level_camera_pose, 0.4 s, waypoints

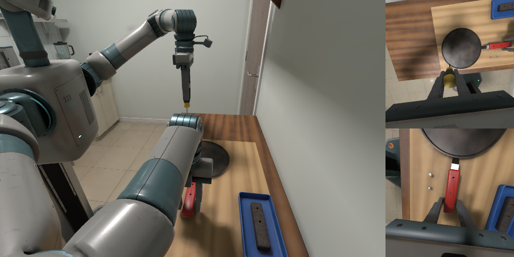R -22 460 354, 0 100 0, 99 0 -15, 44. L -30 240 704, 0 100 0, -12 0 -99, 29. Base. Camera 505, -1 49 87, 100 2 0
R495615338500600500599500485044 L492560426500600500488500401029 B500500500

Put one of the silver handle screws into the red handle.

R492609340500600500599500485044 L493560426500600500488500401000
